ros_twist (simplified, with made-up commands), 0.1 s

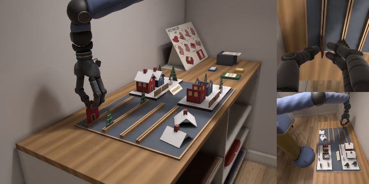R 916 131 101, -5 0 -100, -100 -5 5, 17, tips 0 -21 176, 15 19 178, -15 19 178. Base. Camera 197 791 513, 55 -75 -37, -81 -58 -4

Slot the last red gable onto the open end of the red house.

twist: {linear: {x: 0.000, y: 0.000, z: 0.000}, angular: {x: 0.00, y: 0.00, z: 0.00}}
gripper: {position: 0.015}
thumb: {thumb_x: 0.000, thumb_y: 0.020, thumb_z: 0.000}
index: {index_x: 0.000, index_y: -0.026, index_z: 0.000}
middle: {middle_x: 0.000, middle_y: -0.026, middle_z: 0.000}
cmd_vel: {linear: {x: 0.000, y: 0.000}, angular: {z: 0.00}}
